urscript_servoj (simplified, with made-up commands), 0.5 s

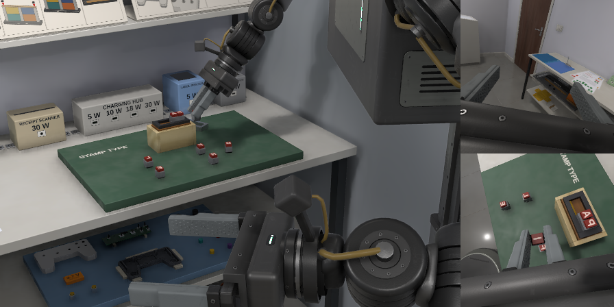R joints 48 92 -108 100 8 4 -107, 372 -580 140, 61 22 -76, 34 -94 0, 21. L joints -41 33 37 139 -23 -5 -128, 390 410 365, 96 -25 -7, -25 -97 1, 110. Torso joints 894. Camera 344 970 727, -3 -91 -41, -100 4 -2
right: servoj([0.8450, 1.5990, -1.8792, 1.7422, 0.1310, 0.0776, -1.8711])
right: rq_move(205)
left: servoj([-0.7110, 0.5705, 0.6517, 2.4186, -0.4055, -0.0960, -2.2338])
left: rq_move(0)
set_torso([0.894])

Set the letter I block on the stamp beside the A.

right: servoj([0.9150, 1.4454, -1.7602, 1.3301, -0.0827, 0.4184, -1.9382])
right: rq_move(217)
left: servoj([-0.7132, 0.5700, 0.6535, 2.4187, -0.4052, -0.0939, -2.2335])
